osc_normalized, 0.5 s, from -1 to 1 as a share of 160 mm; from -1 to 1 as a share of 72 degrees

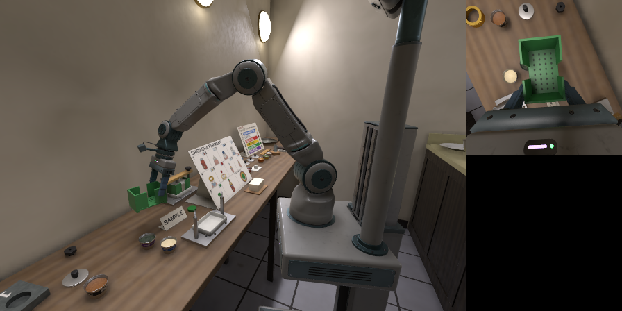R 625 36 174, 22 27 -94, 78 -62 1, 72. Base. Camera 226 736 516, 15 -95 -27, -99 -15 -1

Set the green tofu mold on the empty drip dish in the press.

[-0.587, -0.210, 0.351, 0.006, 0.001, 0.070, -0.15, 0.000, 0.000, 0.000]
